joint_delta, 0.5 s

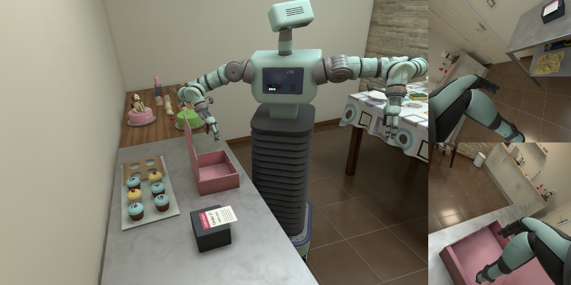R joints 10 69 -1 130 105 -83 16, 368 -267 177, 0 1 -100, 64 77 1, 76, tips 13 -5 104, 18 81 107, 3 85 105. L joints -31 86 43 132 98 -78 57, 350 404 252, 0 0 -100, -100 0 0, 81, tips 13 10 103, 18 -89 104, 3 -89 105. Torso joints 288. Base. Camera 1365 153 713, -82 -34 -47, -34 94 -9

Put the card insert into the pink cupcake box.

R176430782439621468212498t500501500i500503499m500499500 L501503494499495504501500 T501 B500500500
